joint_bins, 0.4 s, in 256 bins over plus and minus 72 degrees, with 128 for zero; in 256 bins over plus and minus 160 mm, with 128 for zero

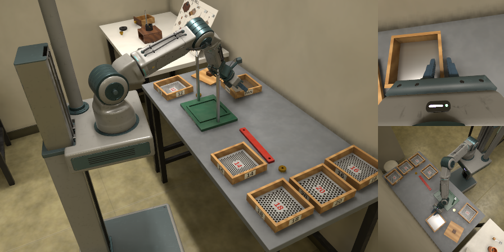R joints -14 72 29 78 62 -35 114, 716 328 58, 68 8 -73, 11 -99 0, 28. Torso joints 594. Base. Camera 57 -1076 950, 20 78 -59, 96 -28 -5

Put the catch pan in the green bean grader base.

128 130 128 127 126 128 129 65 128 128 128 128
